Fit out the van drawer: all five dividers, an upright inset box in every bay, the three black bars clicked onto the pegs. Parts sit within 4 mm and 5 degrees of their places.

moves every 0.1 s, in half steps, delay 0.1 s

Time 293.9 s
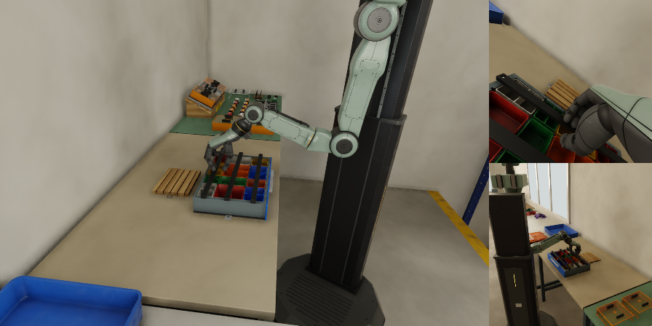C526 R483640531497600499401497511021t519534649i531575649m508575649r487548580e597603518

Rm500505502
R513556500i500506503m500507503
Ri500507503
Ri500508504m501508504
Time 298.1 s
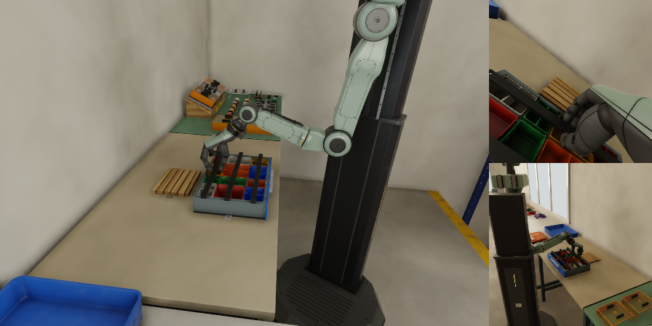C526 R479642535500600500401500511022t519536648i531577650m508577651r487549572e592603520

R500472500i499500500r500500505
R500450500r500500504
R500460500
hold
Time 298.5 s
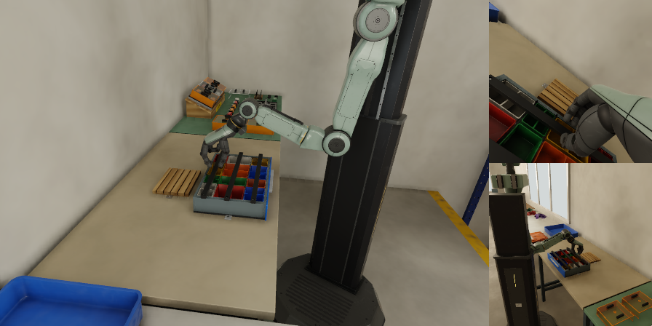C526 R479636535499600500401499511023t519535648i531577650m508578650r487549578e591603520

hold
hold
R500484500t500498501i500502500m500501500
R500464500t500494501i500506500m500505500
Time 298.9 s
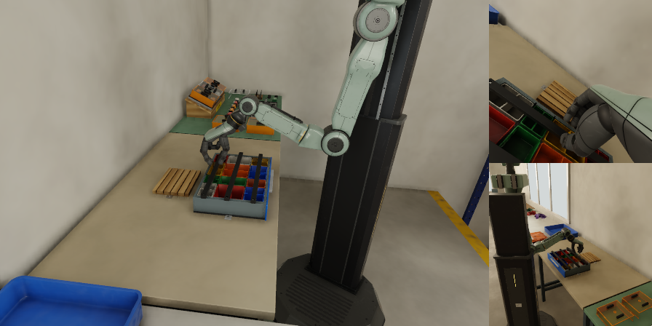C526 R479634535500600500401500511024t519535648i530577650m508578650r487549579e590603520

R500444500t500491500i500509500m500508499
R500430500t500489500i500510500m500510499
R498420501t500489500i500511500m500511500
R498418501t501490500i500510500m500510500
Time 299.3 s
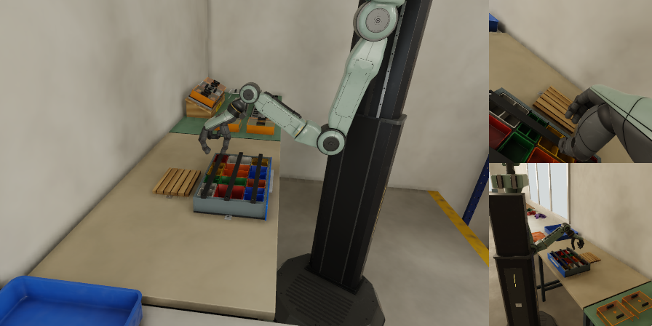C526 R479621535499600500401499511044t519525649i530588650m508588650r487549579e586602521

R501430502i500506500
R501448502
R500472500t500499500
hold
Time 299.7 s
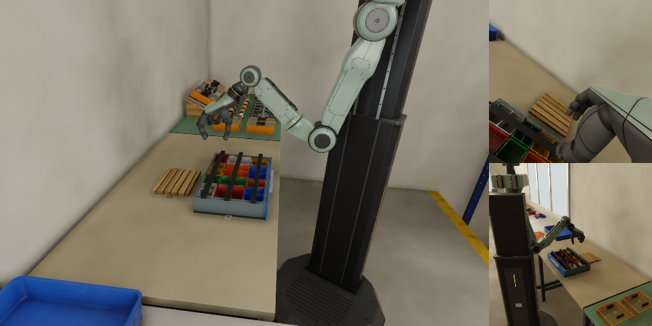C526 R479607535499600500401499511060t520517649i531595650m508596650r487549579e579600522

hold
hold
hold
hold
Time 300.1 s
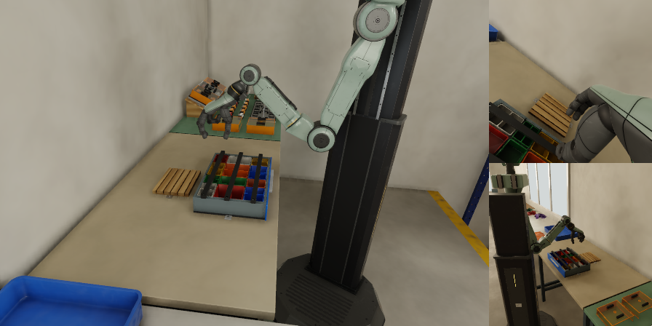C526 R479607535500600500401500511060t520516649i531595650m508596650r487549579e578600523

hold
hold
hold
hold
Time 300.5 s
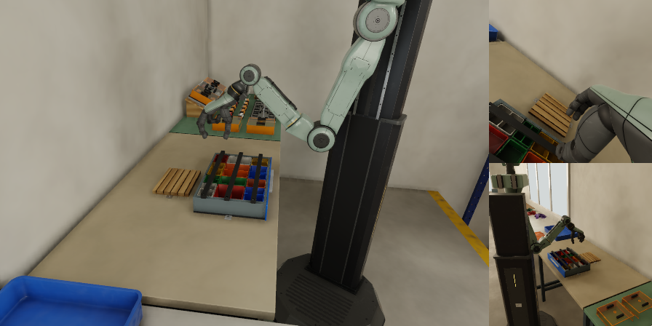C526 R479607535500600500401500511060t520516649i531595650m508596650r487549579e578600523

done
